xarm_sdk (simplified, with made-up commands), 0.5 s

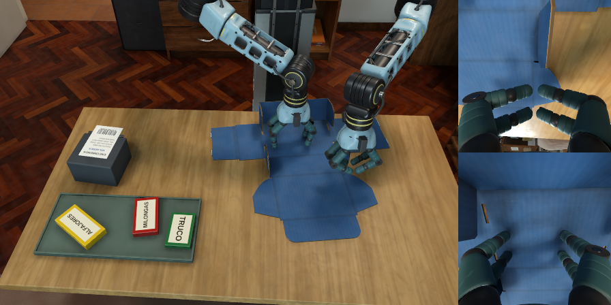R 478 -17 17, 0 0 -100, -9 100 0, 75, tips 18 -45 131, 19 46 131, -19 46 131, -19 -46 131. L 627 117 48, 22 2 -98, -10 100 0, 6, tips 19 11 109, 19 -10 108, -19 -10 108, -19 10 108. Base. Camera 1279 -147 802, -69 -4 -73, -3 100 -2
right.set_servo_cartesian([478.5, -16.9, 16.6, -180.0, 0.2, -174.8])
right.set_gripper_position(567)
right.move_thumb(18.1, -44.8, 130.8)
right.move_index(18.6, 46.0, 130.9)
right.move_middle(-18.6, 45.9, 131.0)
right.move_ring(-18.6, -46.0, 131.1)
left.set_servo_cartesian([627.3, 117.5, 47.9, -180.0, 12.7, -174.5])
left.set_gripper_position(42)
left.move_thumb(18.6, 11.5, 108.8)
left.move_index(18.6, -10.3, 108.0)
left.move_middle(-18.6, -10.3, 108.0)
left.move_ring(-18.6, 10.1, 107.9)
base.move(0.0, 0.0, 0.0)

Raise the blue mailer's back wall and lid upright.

right.set_servo_cartesian([477.9, -17.9, 8.3, -180.5, -0.2, -174.7])
right.set_gripper_position(541)
right.move_thumb(19.1, -43.8, 131.8)
right.move_index(18.6, 43.1, 131.0)
right.move_middle(-18.6, 44.6, 131.5)
right.move_ring(-18.6, -44.0, 131.5)
left.set_servo_cartesian([635.3, 124.7, 25.5, -180.0, 14.8, -174.5])
left.set_gripper_position(0)
left.move_thumb(18.6, 3.5, 106.2)
left.move_index(18.6, -1.5, 104.8)
left.move_middle(-18.6, -1.5, 104.8)
left.move_ring(-18.6, 1.4, 104.7)
base.move(0.0, 0.1, 0.0)
